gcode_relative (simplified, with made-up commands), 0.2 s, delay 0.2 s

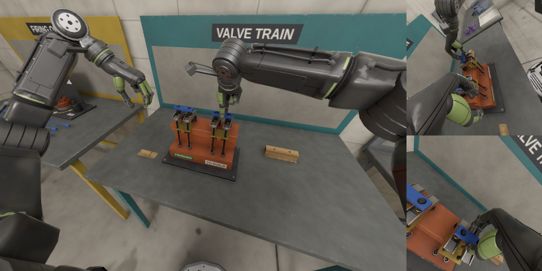R 559 36 274, 0 -2 -100, 100 -5 0, 19, tips 15 28 125, 24 63 125, 6 62 126, -10 43 56, -22 42 51. L 470 317 323, 0 1 -100, -25 97 1, 28, tips 15 -25 124, 24 -68 125, 6 -69 125, -10 -40 66, -21 -39 59. Base. Camera 107 20 535, 75 15 -64, 20 -98 0

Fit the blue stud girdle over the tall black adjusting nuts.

T1 G91 G1 X0.0 Y-0.1 Z5.5 A0.0 B0.0 C0.0 S26.1
T1 M100 (thumb) 0.2 -3.7 0.0
T1 M100 (index) -0.2 5.6 0.1
T1 M100 (middle) 0.1 5.5 0.0
T2 G91 G1 X0.0 Y0.0 Z0.0 A0.0 B0.0 C0.0 S28.5
